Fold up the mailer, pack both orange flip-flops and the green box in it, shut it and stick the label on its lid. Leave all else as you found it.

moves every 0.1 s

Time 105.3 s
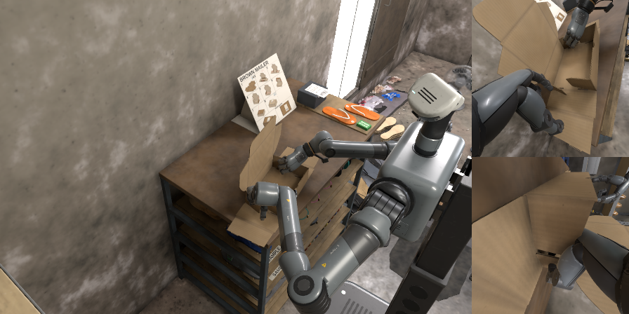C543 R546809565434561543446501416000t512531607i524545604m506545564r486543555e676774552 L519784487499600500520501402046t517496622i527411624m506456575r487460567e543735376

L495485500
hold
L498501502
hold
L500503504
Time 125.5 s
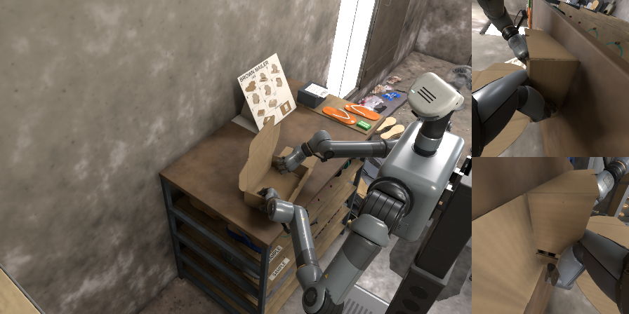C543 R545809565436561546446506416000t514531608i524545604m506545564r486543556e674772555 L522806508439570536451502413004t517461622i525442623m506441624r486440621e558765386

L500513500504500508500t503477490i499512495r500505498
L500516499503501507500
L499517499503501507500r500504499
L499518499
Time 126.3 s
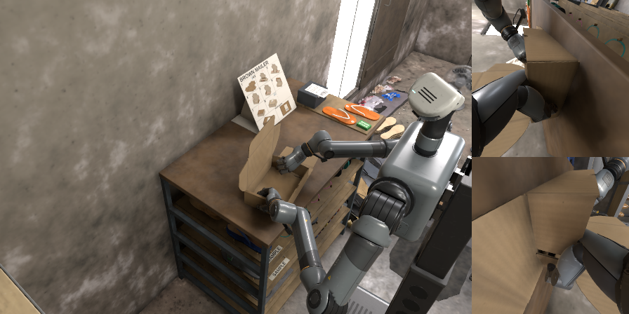C543 R545809565436561546446506416000t514531608i524545604m506545564r486543556e674772555 L522806509436567537452502412004t517463622i524443623m506442624r486441621e561767386

hold
L498522498504502508500
hold
Lr500503499
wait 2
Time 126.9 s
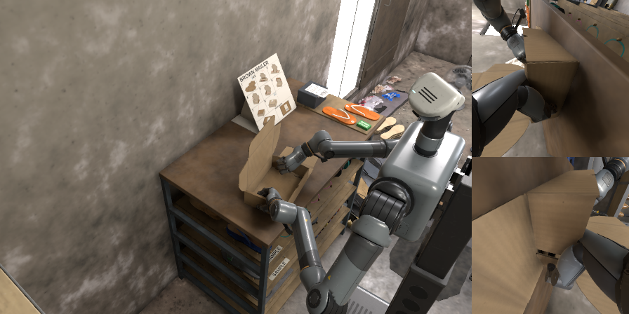C543 R545809565436561546446506416000t514531608i524545604m506545564r486543556e674772555 L522806509436568536452501412004t517463622i524443623m506442623r486442621e560767386

Lt502480492i499508497m500504498
Lt502483494i500506498m500503499r500502499
Lt502486495i500504499m500502499
Lt501487496i500503499
Lt501488496m500501499r500501500
Lt501489496i500502499
Rt505519491i499491494 Lt501490496
Lt501490497
L497522498
Lt501490497i500501499
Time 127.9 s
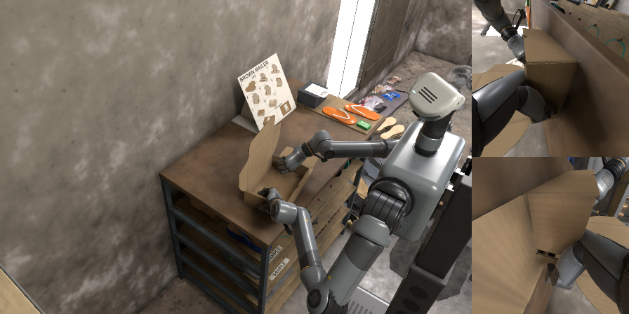C543 R545809565436561546446506416000t514531608i524545604m506545564r486543556e674772555 L523806509436567537452502413006t517465623i524443623m506442623r486442621e561767386

L497523498i500501500
L497524498t501490497
hold
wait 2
L496513499500501501500t501495499m500500501
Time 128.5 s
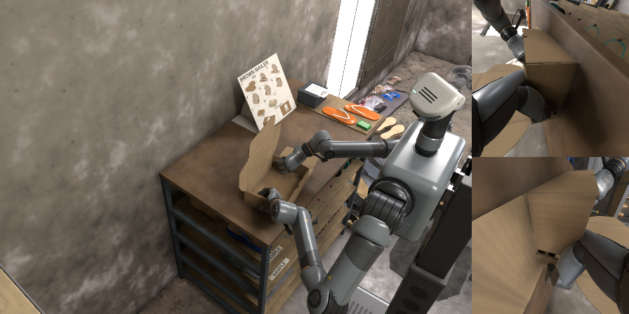C543 R545809565436561546446506416000t514531608i524545604m506545564r486543556e674772555 L523807509436567537452502413007t516466623i524443623m506442623r486442621e561767387

L496503500496501495500t501500500i500499500m500500501e487493501
L495499502497502495500t501502500m500499500r500499500e487493502
L496498503499502496500t501503500i500498500m500498499r500498500e490493503
L498499502500501498500t500503500i500498500m500498499r500497500e495495501
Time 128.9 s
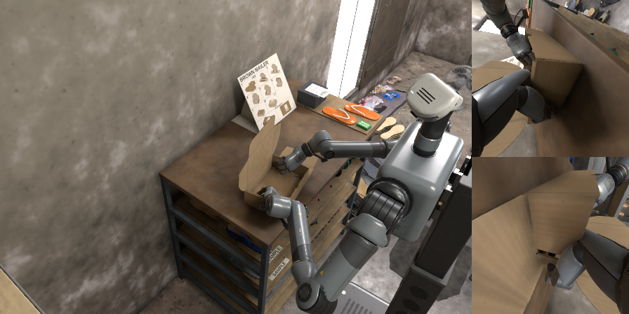C543 R545809565436561546446506416000t514531608i524545604m506545564r486543556e675773555 L522807509444577532451500413010t517467623i525441624m506440623r486441621e553763388

Lt500503500i500498500m500497500r500497500e500498500
Lt500505500i501494500m500493500r499492500
Lt500505500i501493500m500493501
Li501493501m500495501
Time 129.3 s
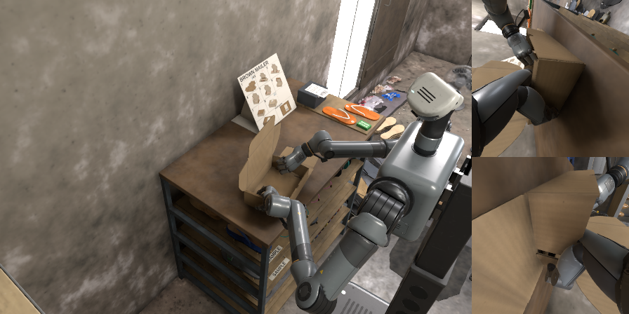C543 R545809565436561546446506416000t514531608i524545604m506545564r486543556e675772555 L522806509444577532450500413022t517472623i525433624m506434623r486434621e553763388

Lt500502501i500495501
Lr500499500
hold
Li500501500
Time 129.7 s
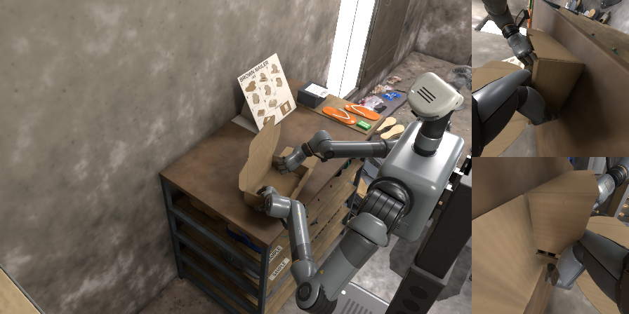C543 R545809565436561546446506416000t514531608i524545604m506545564r486543556e675772555 L522806509444576532450500413027t516474624i526428625m506432624r486432621e553763388

Lt500497500i500500499r500501500
L499501500t500494500i500501500r500505500
hold
L499500499t500494500i500499500r500505500
L499500499501500499500t500495500i500500499r500505500
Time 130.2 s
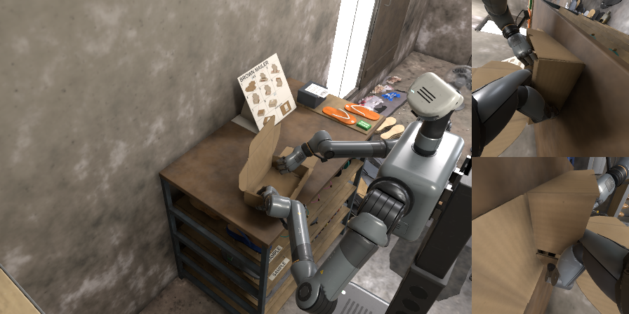C543 R545809565436561546446506416000t514531608i524545604m506545564r486543556e675772555 L522806509444576532450500413022t517468624i526428625m506432624r486436621e553762388

L498500499502500499500t500495500r500501500
L498500499502500499500t500499499r500499500
L498500499502500499500t501491497i500505500m500503499r500499499
L498501499502500499500t502481492i499511498m500506498r500501499
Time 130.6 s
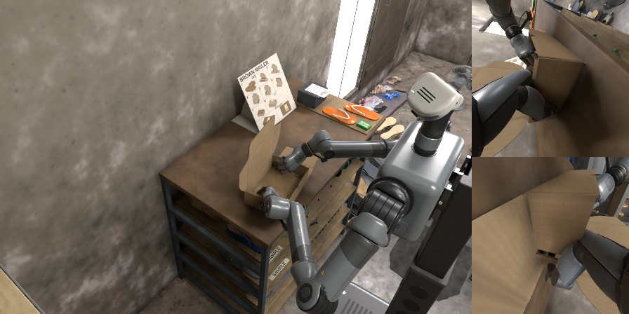C543 R545809565436561546446506416000t514531608i524545603m506545564r486543556e675772555 L522806508445576535450504413018t517465623i526428624m506431625r486434622e553762386

L498501499t503473488i499516496m500510497r500505498
Lt504477489r501507498
Lt504480491i499507498m500506498r501507498
R499506502 L501500502501500499500t503483493i500505499
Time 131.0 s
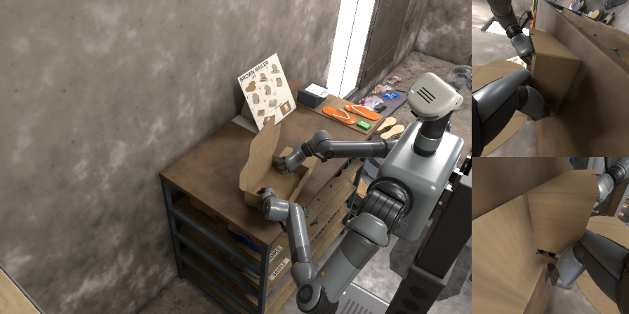C543 R545809565436561545446506416000t514531608i524545603m506545564r486543556e675772555 L521806508446576535451504413004t516458621i525438622m506437623r486437621e554761386

Lt504480491i500506498r501507498
L500500502
Lt504478490i500507498m500506498
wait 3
L499500501t504479490
hold
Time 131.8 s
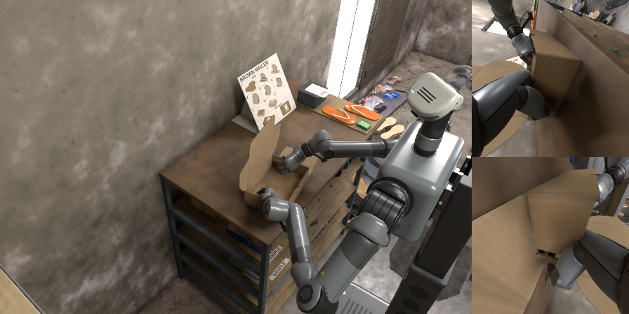C543 R545809565436561545446506416000t514531608i524545603m506545564r486543556e675772555 L521806508446577535450505413004t516458622i525438623m506437623r486437621e553761386

Lt504479491
Lr501507497
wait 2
L500502502500500504500
R499506502 L501505502501499508500
